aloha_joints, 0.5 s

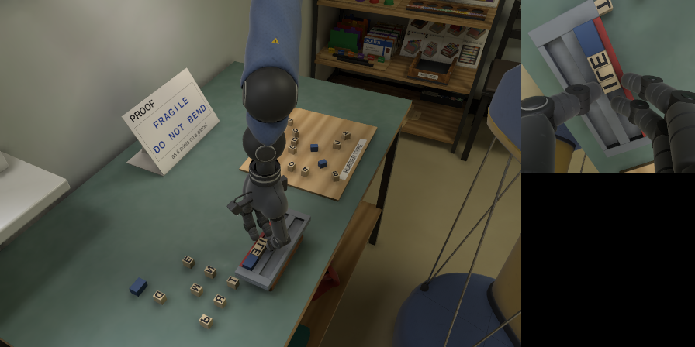R joints 105 16 -120 104 -62 7 -120, 719 1 82, 2 -1 -100, 44 -90 1, 16, tips 0 -19 176, 15 25 178, -15 14 175. Torso joints 666. Camera 782 595 797, -7 -75 -66, -99 14 -4
[1.835, 0.288, -2.096, 1.820, -1.085, 0.116, -2.098, 0.11, 0.000, -0.019, 0.176, 0.015, 0.025, 0.178, -0.015, 0.014, 0.175, 0.666]

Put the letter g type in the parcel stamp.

[1.862, 0.301, -2.078, 1.837, -1.105, 0.139, -2.055, 0.14, 0.000, -0.023, 0.177, 0.015, 0.021, 0.178, -0.015, 0.019, 0.177, 0.666]
